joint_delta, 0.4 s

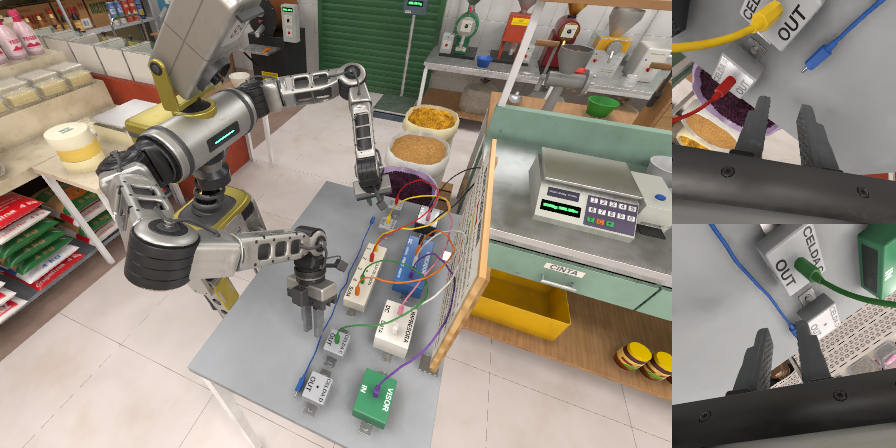R joints 102 33 -126 106 70 -80 4, 460 -237 83, 23 -43 -87, 91 -21 34, 24. L joints 102 33 -127 100 79 -83 5, 450 264 81, 6 48 -88, -88 -39 -27, 27. Torso joints 467. Base. Camera 637 -545 747, -28 67 -69, 92 39 1

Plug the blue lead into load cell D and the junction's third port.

R427539495456380391280500 L418361502369511378294500 T502
